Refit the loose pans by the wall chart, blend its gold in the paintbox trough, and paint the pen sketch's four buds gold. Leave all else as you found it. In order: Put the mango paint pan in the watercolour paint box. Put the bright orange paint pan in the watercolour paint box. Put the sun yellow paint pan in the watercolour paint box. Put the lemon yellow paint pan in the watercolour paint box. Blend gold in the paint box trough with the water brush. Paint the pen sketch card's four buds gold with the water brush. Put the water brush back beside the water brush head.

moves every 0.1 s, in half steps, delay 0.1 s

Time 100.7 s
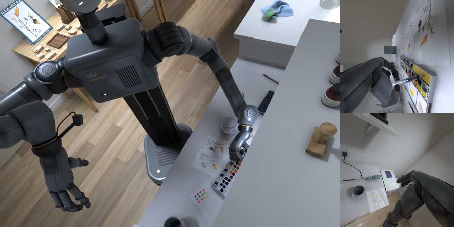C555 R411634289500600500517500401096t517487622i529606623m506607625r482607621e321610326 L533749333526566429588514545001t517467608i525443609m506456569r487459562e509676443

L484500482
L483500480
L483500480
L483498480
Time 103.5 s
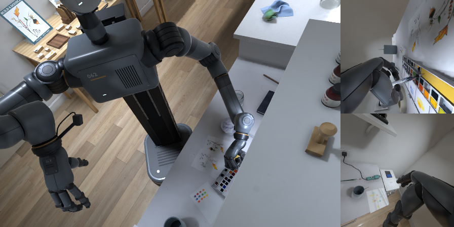C555 R411634289500600500517500401096t517487622i529606623m506607625r482607621e321610326 L527749325526566429588514545001t518467608i525443609m506456569r487459562e510678440

hold
L502488503
L507478507
L528482503
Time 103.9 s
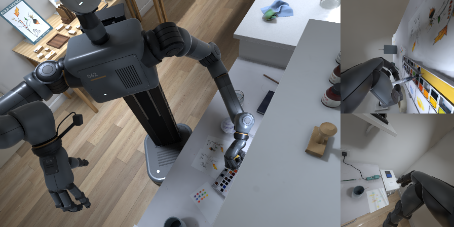C555 R411634289500600500517500401096t517487622i529606623m506607625r482607621e321610326 L528747326526566429588514546001t518467608i525443609m506456569r487459562e511677441

L546492497
L548498493
L542500495
L524500497
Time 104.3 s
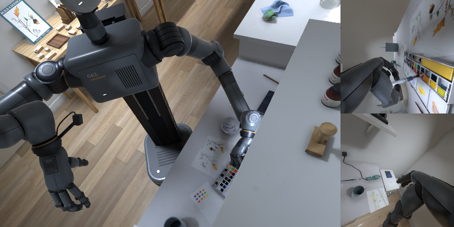C555 R411634289500600500517500401096t517487622i529606623m506607625r482607621e321610326 L536745325526566429588514545001t518467608i525443609m506456569r487459562e514676438

hold
hold
hold
hold
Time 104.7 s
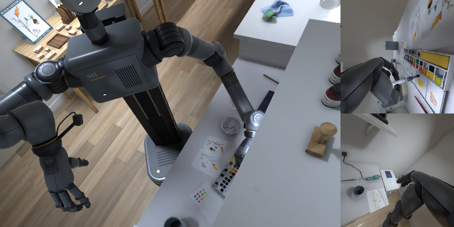C555 R411634289500600500517500401096t517487622i529606623m506607625r482607621e321610326 L538745325526566429588514545001t518467608i525443609m506456569r487459562e515676437

hold
L503502501
L506506501
L506508501
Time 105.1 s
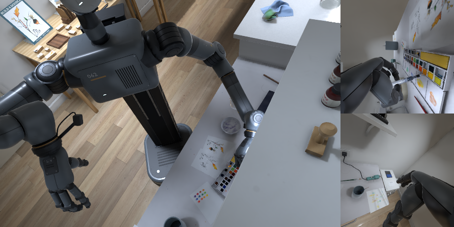C555 R411634289500600500517500401096t517487622i529606623m506607625r482607621e321610326 L539746325526566429588514546001t518467608i525443609m506456569r487459562e515676437

L503508501
L502508496
L503508493
L507504496
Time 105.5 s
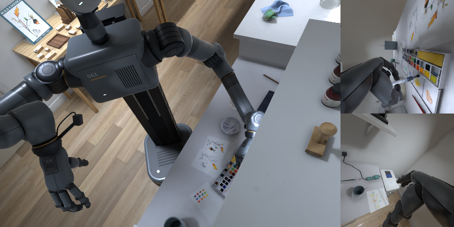C555 R411634289500600500517500401096t517487622i529606623m506607625r482607621e321610326 L539748325526566429588514545001t518467608i525443609m506456569r487459562e514677435

L507502500
L506500506
L501500509
L497500507
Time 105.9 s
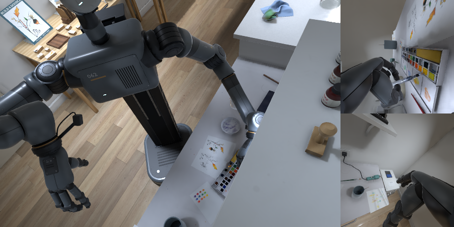C555 R411634289500600500517500401096t517487622i529606623m506607625r482607621e321610326 L541748325526566429588514546001t518467608i525443609m506456569r487459562e515677435

L493500500
L494500494
L497498492
L504498495
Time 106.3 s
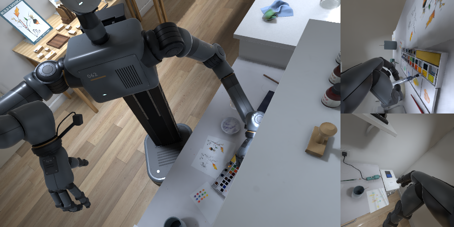C555 R411634289500600500517500401096t517487622i529606623m506607625r482607621e321610326 L540748325526566429588514546001t518467608i525443609m506456569r487459562e514677435

L507500500
L506500506
L503500508
L496500505t500497499
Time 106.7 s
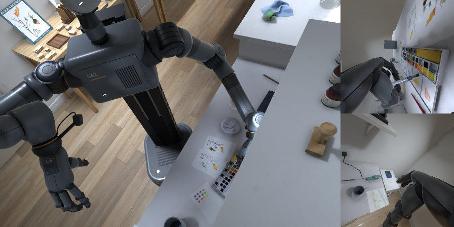C555 R411634289500600500517500401096t517487622i529606623m506607625r482607621e321610326 L541748325526566429588514546001t518467608i525443609m506456569r487459562e515677435

L491500501
L492500495
L497498492
L498488497
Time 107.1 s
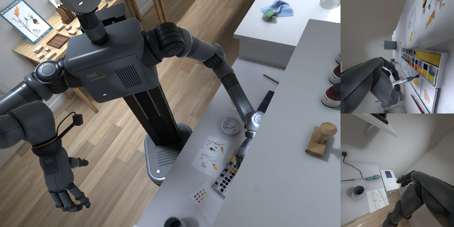C555 R411634289500600500517500401096t517487622i529606623m506607625r482607621e321610326 L539748325526566429588514545001t518467608i525443609m506456569r487459562e514677435

L498480504
L499484506
hold
hold
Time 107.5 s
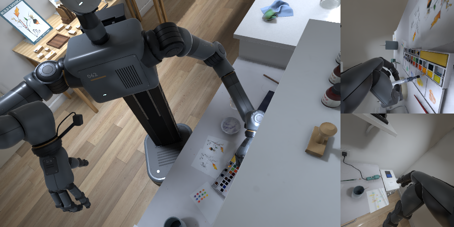C555 R411634289500600500517500401096t517487622i529606623m506607625r482607621e321610326 L539745325526566429588514546001t518467608i525443609m506456569r487459562e515676437

hold
L499504498
L497508499
L496510500
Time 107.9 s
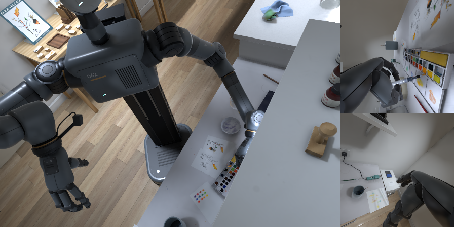C555 R411634289500600500517500401096t517487622i529606623m506607625r482607621e321610326 L539746325526566429588514546001t518467608i525443609m506456569r487459562e515676437

L497508499
L500508496
L503508493
L507506496
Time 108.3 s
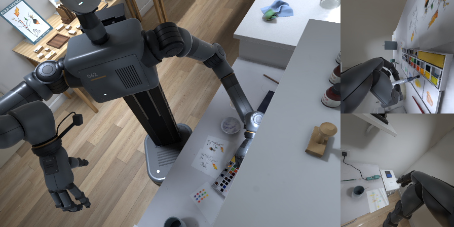C555 R411634289500600500517500401096t517487622i529606623m506607625r482607621e321610326 L539748324526566429588514545001t518467608i525443609m506456569r487459562e514677435

L510502501
L506498506
L501498509
L497500507
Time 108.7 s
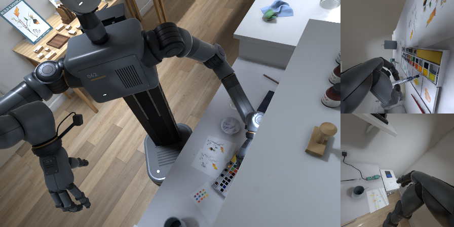C555 R411634289500600500517500401096t517487622i529606623m506607625r482607621e321610326 L540748325526566429588514546001t518467608i525443609m506456569r487459562e515677435

L493500500
L494500494
L497500492
L504500495
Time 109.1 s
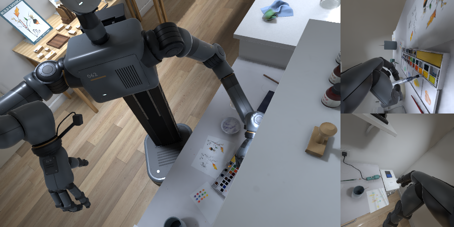C555 R411634289500600500517500401096t517487622i529606623m506607625r482607621e321610326 L539748324526566429588514546001t518467608i525443609m506456569r487459562e514677435

L507500500
L506500506
L503500508
L496500505
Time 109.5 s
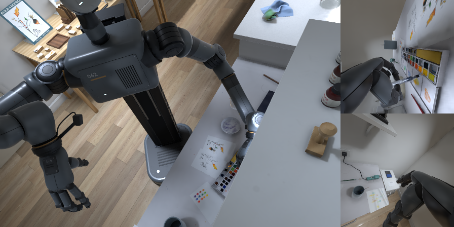C555 R411634289500600500517500401096t517487622i529606623m506607625r482607621e321610326 L540748325526566429588514546001t518467608i525443609m506456569r487459562e515677435

L491498501
L492500495
L497500492
L504500495
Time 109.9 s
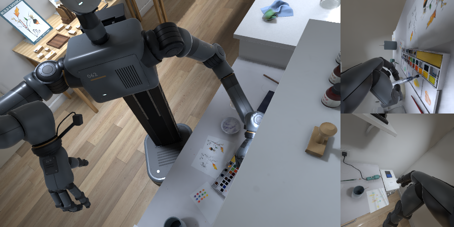C555 R411634289500600500517500401096t517487622i529606623m506607625r482607621e321610326 L539748324526566429588514546001t518467608i525443609m506456569r487459562e514677435

L507500500
L506500506
L503498508
L497498507
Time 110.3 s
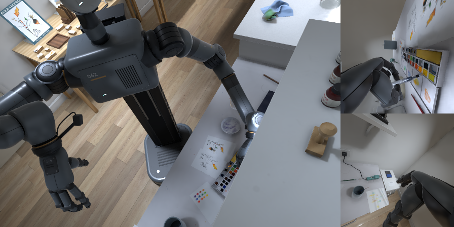C555 R411634289500600500517500401096t517487622i529606623m506607625r482607621e321610326 L540748325526566429588514546001t518467608i525443609m506456569r487459562e515677435

L493500500
L494500494
L497500492
L504500495
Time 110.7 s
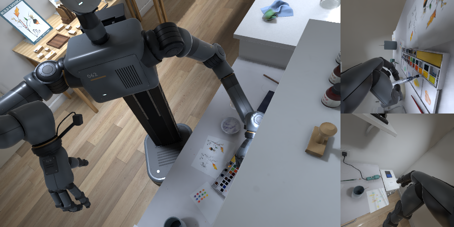C555 R411634289500600500517500401096t517487622i529606623m506607625r482607621e321610326 L539748324526566429588514545001t518467608i525443609m506456569r487459562e514677435

L507500500
L506500506
L503500508
L496500505
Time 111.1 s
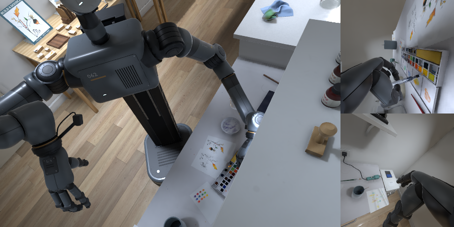C555 R411634289500600500517500401096t517487622i529606623m506607625r482607621e321610326 L540748325526566429588514546001t518467608i525443609m506456569r487459562e515677435

L491498501
L492500495
L497498492
L500488496
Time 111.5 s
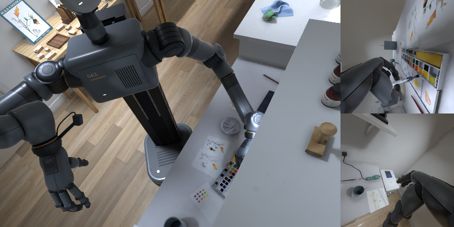C555 R411634289500600500517500401096t517487622i529606623m506607625r482607621e321610326 L539748324526566429588514546001t518467608i525443609m506456569r487459562e514677435

L498480504
L499484506
hold
hold
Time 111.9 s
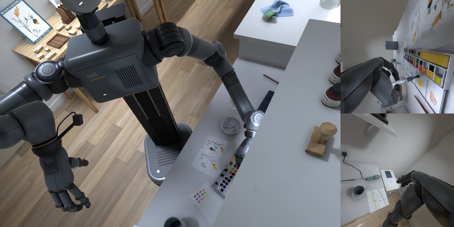C555 R411634289500600500517500401096t517487622i529606623m506607625r482607621e321610326 L539745325526566429588514546001t518467608i525443609m506456569r487459562e515676437

hold
L500504500
L500508500
L500510500
L500510500
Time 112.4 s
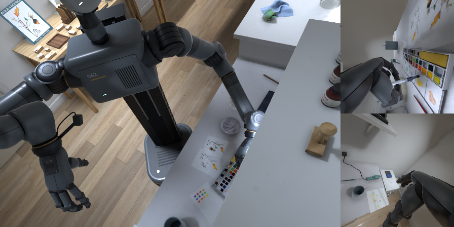C555 R411634289500600500517500401096t517487622i529606623m506607625r482607621e321610326 L539746325526566429588514546001t518467608i525443609m506456569r487459562e515676436

L501508497
L503508493
L507506496
L508502502
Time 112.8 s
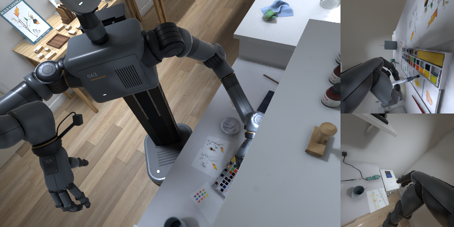C555 R411634289500600500517500401096t517487622i529606623m506607625r482607621e321610326 L539748324526566429588514545001t518467608i525443609m506456569r487459562e515677434

L504500507
L498500508
L492498503
L492498495
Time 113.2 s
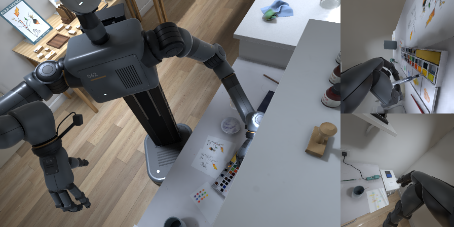C555 R411634289500600500517500401096t517487622i529606623m506607625r482607621e321610326 L540748325526566429588514546001t518467608i525443609m506456569r487459562e515677435

L500500493e496506493
L507500496
L507500503
L503500508
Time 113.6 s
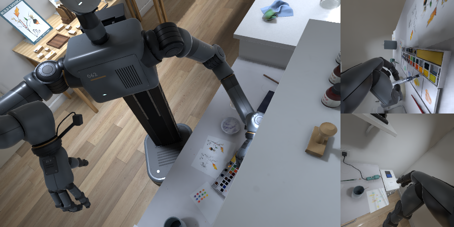C555 R411634289500600500517500401096t517487622i529606623m506607625r482607621e321610326 L540748324526566429588514546001t518467608i525443609m506456569r487459562e514678435

L497500507
L493500500
L494500494
L502500492
